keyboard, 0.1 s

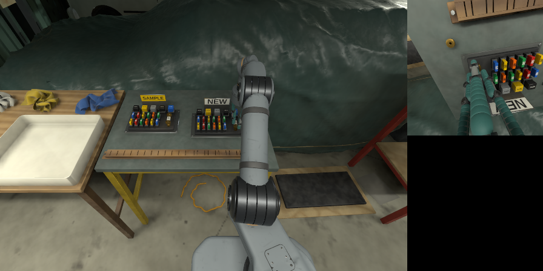R 171 677 676, 0 100 -1, -83 -1 -56, 31. Base. Head 0 49. Camera 755, 0 75 66, 100 0 0

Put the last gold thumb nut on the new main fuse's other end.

> d9 s10 q8 z4
